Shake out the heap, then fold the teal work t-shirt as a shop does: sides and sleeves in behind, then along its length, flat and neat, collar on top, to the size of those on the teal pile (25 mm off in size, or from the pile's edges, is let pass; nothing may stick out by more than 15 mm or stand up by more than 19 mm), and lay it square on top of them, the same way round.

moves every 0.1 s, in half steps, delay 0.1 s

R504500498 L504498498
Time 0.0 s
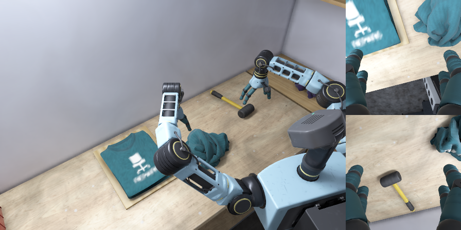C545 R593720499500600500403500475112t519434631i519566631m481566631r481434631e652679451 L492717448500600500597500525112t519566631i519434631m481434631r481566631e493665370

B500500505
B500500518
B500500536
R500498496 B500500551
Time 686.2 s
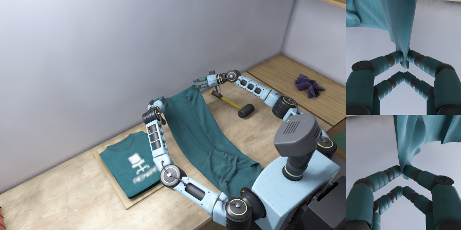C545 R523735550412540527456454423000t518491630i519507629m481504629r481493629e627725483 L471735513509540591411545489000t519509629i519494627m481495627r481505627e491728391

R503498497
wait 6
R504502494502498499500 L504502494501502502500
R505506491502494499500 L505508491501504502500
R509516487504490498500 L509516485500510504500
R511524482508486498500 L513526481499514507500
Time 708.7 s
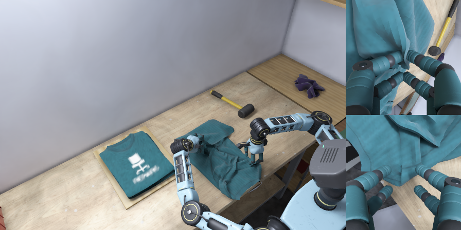C545 R585770442500600500485500599034t518475632i519525631m481525631r481475632e659728458 L524771471548562562519424562000t519509629i519494628m481495627r481505627e512747362

hold
R500504500i500499500m500499500r500501500
R496508502t500502500r500502500
R494516505t500506498i500492498m500492498r500509498
R491524509t500506500i500495500m500495500r500506500
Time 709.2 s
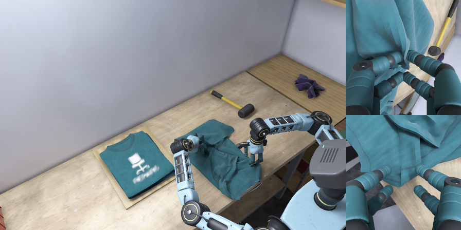C545 R585770443500600500484500599032t518476631i519524631m481524631r481476631e658729458 L524771471548562562519424562000t519509629i519494628m481495627r481505627e512747362

R492530510t500505500i500495500m500495500r500505500
R492532510501500502500t500504500i500496500m500496500r500504500
R494530507t500505500i500495500m500495500r500505500
R496528506t500505500i500495500m500495500r500505500
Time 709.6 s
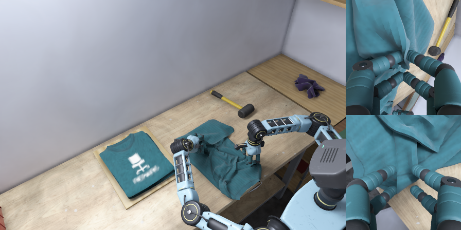C545 R583775445500600500485500599019t518483631i519518631m481518631r481483631e658730458 L524771471548562562519424562000t519509629i519494628m481495627r481505627e512747362

R499528503t500504500i500496500m500496500r500505500
R498528501t500504500i500496500m500495500r500504500
R500528500t500505498i500493497m500493497r500507497
R501528497t500502500i500497500m500497500r500502500
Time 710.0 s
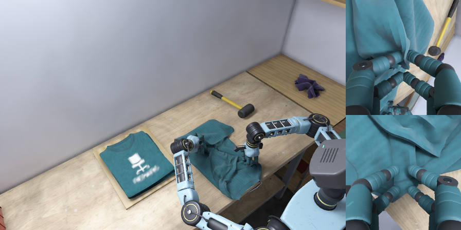C545 R583780445500600500485500599009t518488631i519513631m481513631r481488631e658733458 L524771471548562562519424562000t519509629i519494628m481495627r481505627e512747362

R501526497t500504499i500494498m500494498r500506498
R501524497t500500501i500500501m500500501r500500501
R502520499t500503499i500496499m500496499r500504499
R502514499t500498501i500503501m500503501r500498501
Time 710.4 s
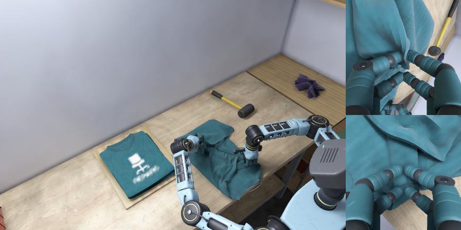C545 R582785445500600500485500599001t518491630i519509630m481508630r481492630e658734457 L524771471548562562519424562000t519509629i519494628m481495627r481505627e512747362

Rt500499501i500501501m500502501r500498501
hold
Rm500501501
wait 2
R503500497m500501501
R501500493
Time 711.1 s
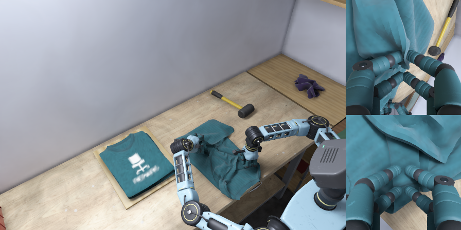C545 R583786445500600500485500599003t518490631i519509631m481509631r481491631e658735457 L524771471548562562519424562000t519509629i519494628m481495627r481505627e512747362

R501500488
R501500484m500501501
R502500481500502500500
R503500479
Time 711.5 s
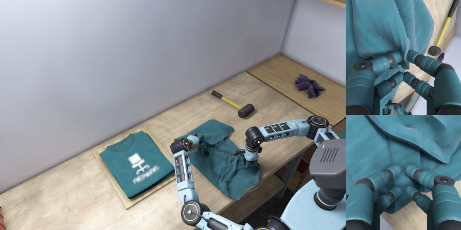C545 R583786444500600500484500599003t518490631i519510631m481510631r481491631e658735457 L524771471548562562519424562000t519509629i519494628m481495627r481505627e512747362

R503500479
R502502479
R502502479
R502500479m500499499
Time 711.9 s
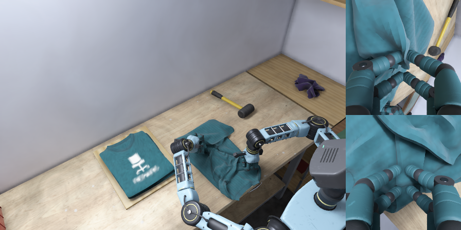C545 R583786441500600500485500599003t518490631i519510631m481511632r481490631e658736457 L524771471548562562519424562000t519509629i519494628m481495627r481505627e512747362

R503500479
R503500479m500498499
R503502479
R502500481
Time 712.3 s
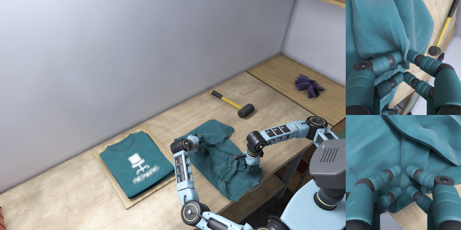C545 R583786438500600500485500599003t518490631i519510631m481511631r481490631e657736457 L524771471548562562519424562000t519509629i519494628m481495627r481505627e512747362

R501500484
R501500488
hold
hold
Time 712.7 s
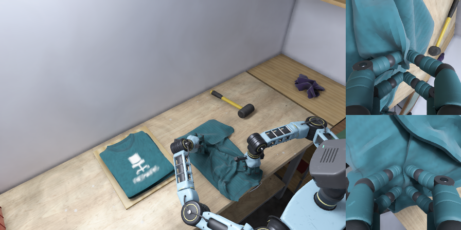C545 R583787435500600500485500599003t518490631i519510631m481510631r481490631e656736457 L524771471548562562519424562000t519509629i519494628m481495627r481505627e512747362

hold
R501498497
R501492497
R501486497502500499500t500499499i500501500m500500499r500499500
R501472497
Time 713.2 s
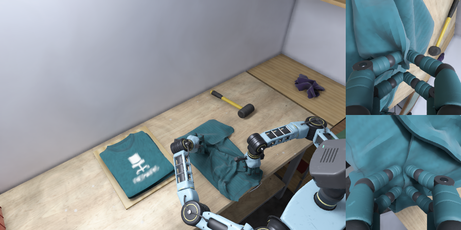C545 R583786435500600500485500599003t518490631i519510631m481510631r481490631e656736457 L524771471548562562519424562000t519509629i519494628m481495627r481505627e512747362

R501460497502498499500t500498500i500502500m500502500r500498500
R501450497500494500500
R498446496500490500500t500497500i500503500m500504500r500497500
R490446493500484500500t500498500m500503500
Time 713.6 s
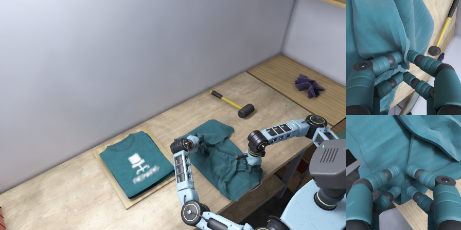C545 R583780435500600501484500599007t518488631i519511631m481511631r481489631e655734457 L524771471548562562519424562000t519509629i519494628m481495627r481505627e512747362

R479450488500480500500t500497500i500503500m500503500r500497500
R468454484499476498500
R458460480500474500500t500497500i500503500m500503500r500497500
R454466477500474500500e447472489
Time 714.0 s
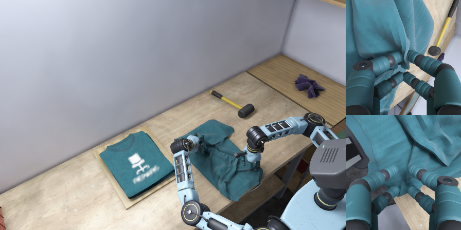C545 R579771433500600500472500596013t518485631i519514631m481514631r481486631e651730457 L524771471548562562519424562000t519509629i519494628m481495627r481505627e512747362

R452472476500474500500t500498500i500503500m500503500r500498500e448462488
R454478477500474500500e450468488
R458486480500474500500t500499500r500498500e456478485
R461490483501476502500r500499500
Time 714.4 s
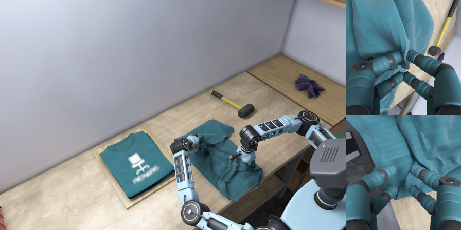C545 R571767429501600500458500591018t518483631i519517631m481517631r481484631e642725455 L524771471548562562519424562000t519509629i519495628m481495627r481505627e512747362

R464494484499476503500t500499500i500501500m500501500r500499500
R466494483499474503500r500499500
R466494483500474500500t500499500i500501500m500501500
R466496483500474500500r500499500
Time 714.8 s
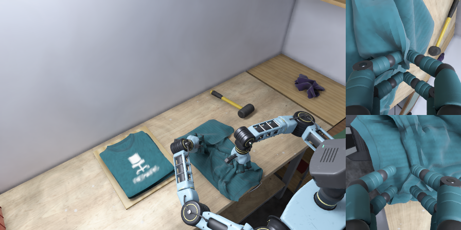C545 R565766427500600500445500584020t518482631i519518631m481518631r481482631e636723453 L524771471548562562519424562000t519509629i519495628m481495627r481505627e512747362

R466496483500474500500t500499500i500501500m500501500r500499500
R466498483501474502500r500499500
R466498483501474502500t500499500i500501500m500501500r500499500
R469498486501478502500
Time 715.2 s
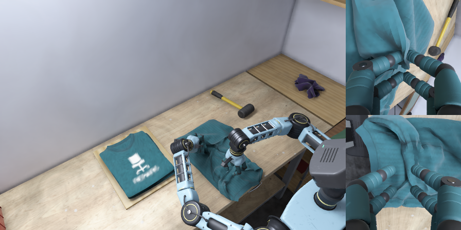C545 R558766424501600500433500574021t518481631i519519631m481519631r481481631e630722450 L524771471548562562519424562000t519509629i519495628m481495627r481505627e512747362

R474498488501482502500
R483498492499486503500
R490498493
R497498497500494500500
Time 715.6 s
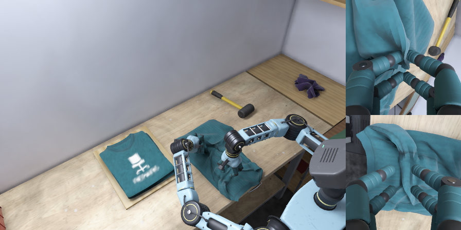C545 R554765423500600500426500567022t518481631i519519631m481519631r481481631e625722448 L524771471548562562519424562000t519509629i519495628m481495627r481505627e512747362

hold
hold
hold
hold
hold
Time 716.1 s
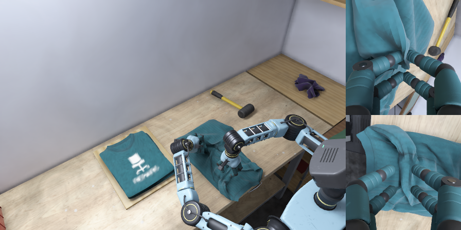C545 R553765423500600501424500565022t518481631i519519631m481519631r481481631e624722447 L524771471548562562519424562000t519509629i519495628m481495627r481505627e512747362

hold
R504500500
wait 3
R504504498501500502500r500499500
R504510498502502504500t500499500i500501500m500501500
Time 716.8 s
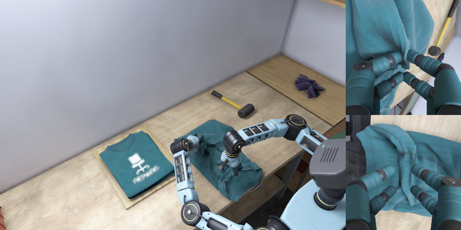C545 R554766423500600501424500566022t518481631i519519631m481519631r481481631e625722447 L524771471548562562519424562000t519509629i519495628m481495627r481505627e512747362

R506522499503502505500
R507532501505502506500t500498500i500502500m500502500r500499500
R510540502506502508500t500499500i500501500
R509542500507502510500t500499500i500501500r500499500
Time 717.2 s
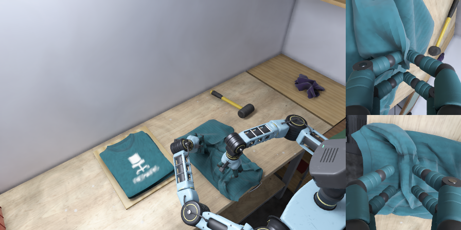C545 R554769423497600503425496566025t518479631i519520631m481520631r481480631e626723448 L524771471548562562519424562000t519509629i519495628m481495627r481505627e512747362

R509540500507502510500i500501500r500499500
R507536501507502510500t500499500m500501500r500499500
R504534500506502508500r500499500
R504534498506500508500
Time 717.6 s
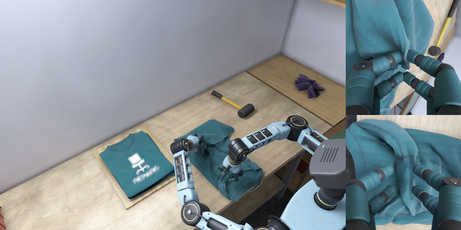C545 R555776423492599507426490567027t518478631i519521631m481522631r481479631e629726450 L524771471548562562519424562000t519509629i519495628m481495627r481505627e512747362

R504532498504500505500
R504530498
R502528499
R502526499
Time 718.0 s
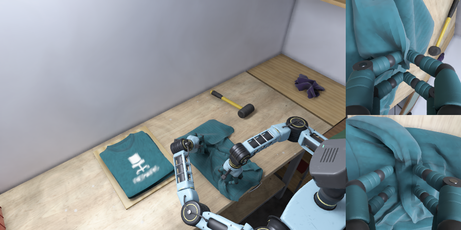C545 R555782423490599509427486567027t518478631i519522631m481522631r481478631e630729450 L524771471548562562519424562000t519509629i519495628m481495627r481505627e512747362

R502520499
R502512499
R502506499
hold
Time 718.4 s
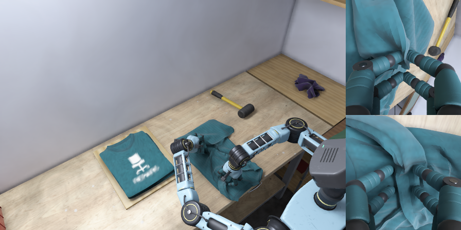C545 R555785423490599509427486567027t518478631i519522631m481522631r481478631e630730450 L524771471548562562519424562000t519509629i519495628m481495627r481505627e512747362

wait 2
Rt500501500i500499500m500499500r500502500
R504498498t500504499i500494498m500494498r500507498
Rt500504500i500496500m500496500r500504500
Rt500506499i500491498m500492498r500509498
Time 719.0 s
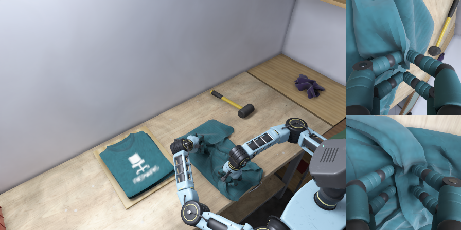C545 R555785423490599509427486567023t518480631i519519630m481519630r481481631e630730450 L524771471548562562519424562000t519509629i519495628m481495627r481505627e512747362

Rt500501501i500500501m500499501r500500501
R504500498t500504499i500494499m500494499r500506499
Rt500508497i500489496m500489496r500511496
Rt500510496i500486495m500486495r500514494
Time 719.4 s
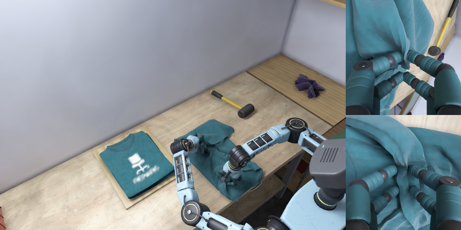C545 R555785423490599509427486567014t518484631i519514630m481514630r481486630e630730450 L524771471548562562519424562000t519509629i519495628m481495627r481505627e512747362

R503498497t500506498i500491497m500491497r500509497
Rt500504499i500493498m500493498r500508497
Ri500495498m500494498r500507498
Ri500496498m500495498r500506498
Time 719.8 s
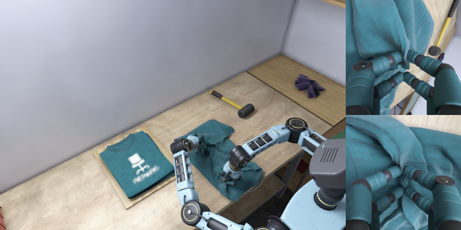C545 R555785423490599509427486567000t518490629i519507628m481507628r481494628e630730450 L524771471548562562519424562000t519509629i519495628m481495627r481505627e512747362

R504500498t500507497i500490495m500490495r500510495
Rt500507497m500489495r500510495
Rt500513494i500481490m500482490r500518490
R504498498t500516492i500477486m500477486r500522486
Rt500518491i500475484m500476484r500525484
R503498497i500474483m500475484r500525483
hold
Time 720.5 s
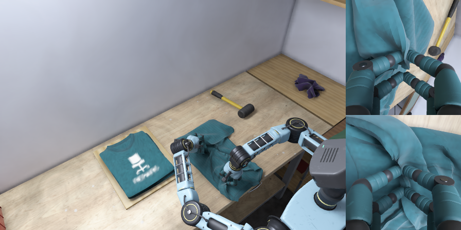C545 R556785423490599509427486567000t518491629i519506628m481506628r481496628e630730450 L524771471548562562519424562000t519509629i519495628m481495627r481505627e512747362

Rt500518490
R502500499i500473482m500474483r500525483
hold
hold
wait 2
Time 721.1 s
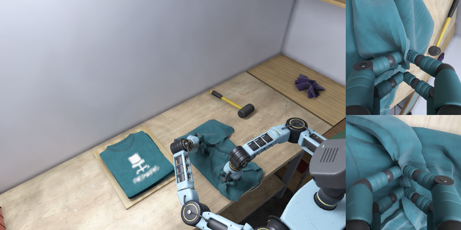C545 R556785423490599509427486567000t518492628i519506629m481506628r481496628e630730450 L524771471548562562519424562000t519509629i519495628m481495627r481505627e512747362

hold
hold
hold
hold
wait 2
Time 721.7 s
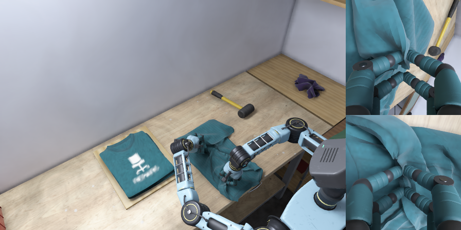C545 R556785423490599509427486567000t518492628i519506629m481506628r481496628e630730450 L524771471548562562519424562000t519509629i519495628m481495627r481505627e512747362

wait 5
R504498498501500502500
R505496497502500504500
R506494495505502506500
R510492493508502507500
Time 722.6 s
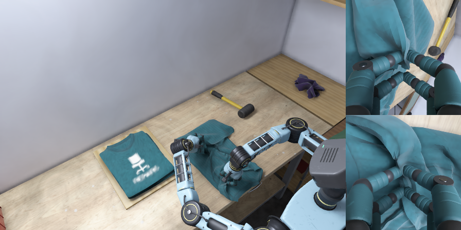C545 R556785422489599509427486567000t518493628i519506629m481506628r481496628e631730450 L524771471548562562519424562000t519509629i519495628m481495627r481505627e512747362

R511490491509502509500
R513492490509502509500
R513494490509502509500
R515496489509502509500
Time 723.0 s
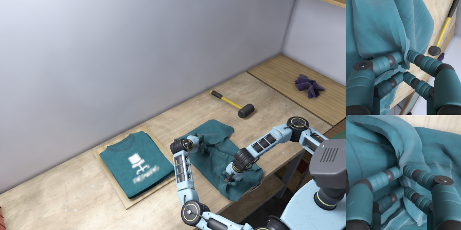C545 R557784421484598514428479567000t518493628i519506629m481506628r481496628e632730451 L524771471548562562519424562000t519509629i519495628m481495627r481505627e512747362

R514498487509502509500
R516500486507502510500
R516502486507502510500
R516502486507502510500
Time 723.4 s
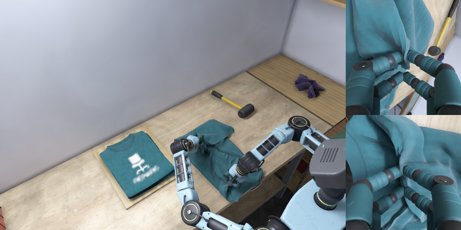C545 R559784419479596519430472566000t518493628i519506629m481506628r481496628e633729452 L524771471548562562519424562000t519509629i519495628m481495627r481505627e512747362

R517504485509502509500
R517504485508502507500
R516504486507500506500
R511504491504500505500
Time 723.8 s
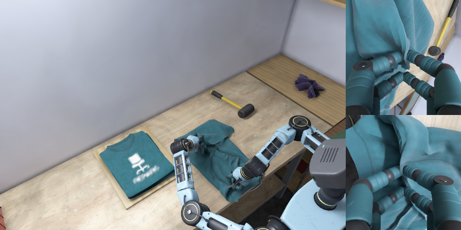C545 R561784417474594523433465566000t518493628i519506628m481506628r481496628e635729452 L524771471548562562519424562000t519509629i519495628m481495627r481505627e512747362

R506502495
hold
hold
hold
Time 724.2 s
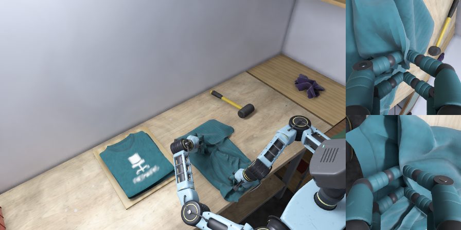C545 R563785416473593525434463565000t518493628i519506629m481506628r481495628e635729452 L524771471548562562519424562000t519509629i519495628m481495627r481505627e512747362

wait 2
Rt501516492i500476484m500477485r500523485
Rt501515493i500477486m500478487r500522487
R504498498t500511495i500482490m500483491r500517491
Rt500508497i500486493m500487494r500513494
Rt500507498i500488494m500489495r500511495
R503498497t501502500i500496498m500496499r500503499
R503496497t501494502i500506501m500506502r500492502
R505496496t500492502i500509502m500510502r500489502
R506494495t500491502i500510502r500490502
R507492492
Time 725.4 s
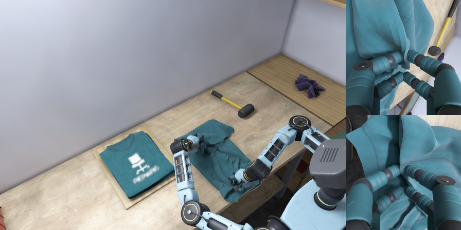C545 R563784416473593525434463565006t519488630i519511630m481510630r481490630e635729452 L524771471548562562519424562000t519509629i519495628m481495627r481505627e512747362

R509488491r500496500
R511486491i500501500m500502500r500498500
R509482491500504500500t500501500m500501500
R506480493497508497500t500501500
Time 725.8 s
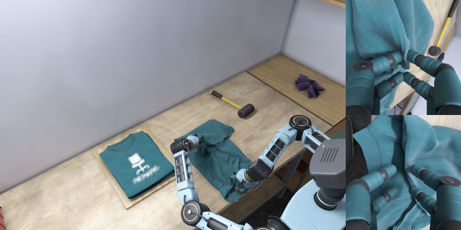C545 R564783415472593525434463565019t519483631i519517631m481516631r481483631e635729453 L524771471548562562519424562000t519509629i519495628m481495627r481505627e512747362

R501476493492514493500i500499500m500499500r500501500
R497472493489518490500
R492466493487522486500t500503499i500496499m500497499r500503499
R490466492487522486500t500507497i500491497m500492497r500508497
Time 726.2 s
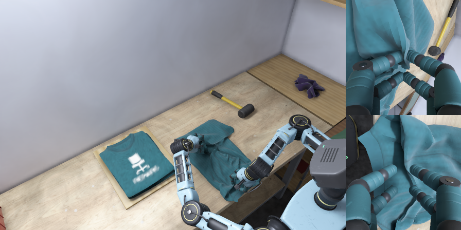C545 R564779414477594523437467570017t519483631i519517631m481516631r481484631e633727452 L524771471548562562519424562000t519509629i519495628m481495627r481505627e512747362

R487466491485524487500t500502499i500498499m500499499r500502499
R487470491486526489500t500503499i500495498m500495499r500505499
R485474491485526491500t500498501i500501501m500502501r500498501
R483478492485528491500t500503499i500495498m500495499r500505499
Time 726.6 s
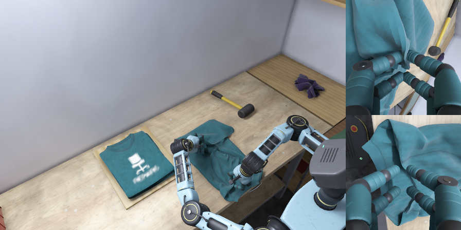C545 R562774412487598518445478581008t519488630i519512629m481512629r481488629e629726450 L524771471548562562519424562000t519509629i519495628m481495627r481505627e512747362

R481480493484528494500t500499501i500501501m500501501r500499501
R479482492484528494500t500504499i500493498m500493498r500507498
R477484493486528493500t500499501i500501501m500501501r500499501
R475486494486526493500t500504499i500494498m500494498r500506498
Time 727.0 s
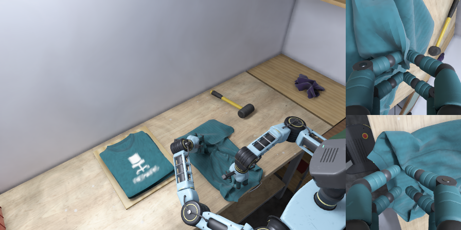C545 R559770411494599510459488590005t519488630i519509629m481510629r481490629e625726447 L524771471548562562519424562000t519509629i519495628m481495627r481505627e512747362

R476488496487524495500t500499500i500502501m500502501r500498501
R479490497489520496500t500503499i500497499m500497499r500504499
R485492496492516497500t500498501i500505502m500504502r500496502
R489494496495510498500
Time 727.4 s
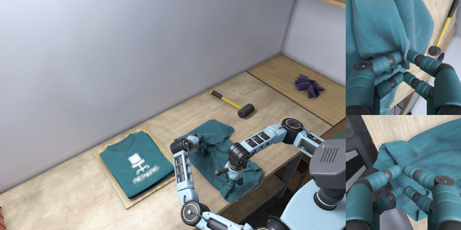C545 R555769410499600503472497596001t519490630i519507629m481508629r481492629e621726445 L524771471548562562519424562000t519509629i519495628m481495627r481505627e512747362

hold
Rt500499501i500502501m500502501
Ri500501501
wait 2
R500500500t500499500i500501500m500501500r500499500
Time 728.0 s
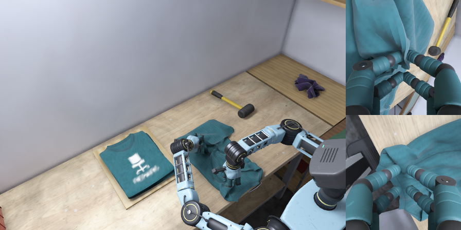C545 R553768410500600501476499597007t519488631i519512631m481512631r481489631e620725444 L524771471548562562519424562000t519509629i519495628m481495627r481505627e512747362

R500502500500496500500t500497500i500503500m500503500r500496500
R497506499500492500500
R495510498500486500500t500495500i500506500m500506500r500494500
R492514497500484500500t500496500
R490516498500480500500t500495500i500506500m500506500r500495500
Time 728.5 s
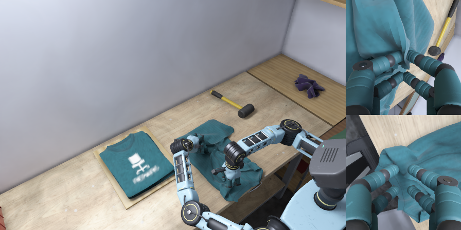C545 R552769410500600501472499596013t519485631i519515631m481515631r481485631e619726444 L524771471548562562519424562000t519509629i519495628m481495627r481505627e512747362

R490518498498478501500t500495500m500505500r500495500
R492520497498478501500t500494500i500505500m500505500r500494500
R494522496499478503500t500495500i500505500m500505500r500495500
R494522496501478502500t500495500i500506500m500505500r500494500
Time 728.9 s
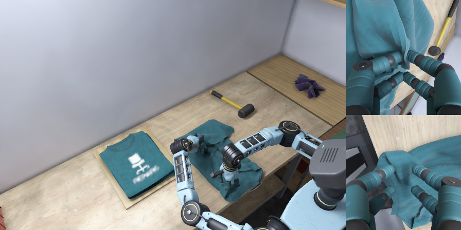C545 R550772410500600500461500592026t519479631i519521631m481521631r481479631e618727442 L524771471548562562519424562000t519509629i519495628m481495627r481505627e512747362

R495522498500478500500t500495500i500506500m500505500r500495500
R497524497500478500500t500495500i500505500m500505500r500495500
R499526498500482500500
R499526498500488500500
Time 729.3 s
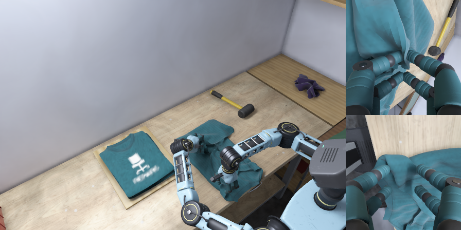C545 R549776409500600500450500586038t519473631i519527631m481526631r481473631e617728442 L524771471548562562519424562000t519509629i519495628m481495627r481505627e512747362

R501526497
R501528497
R501530497501498502500
R502532499
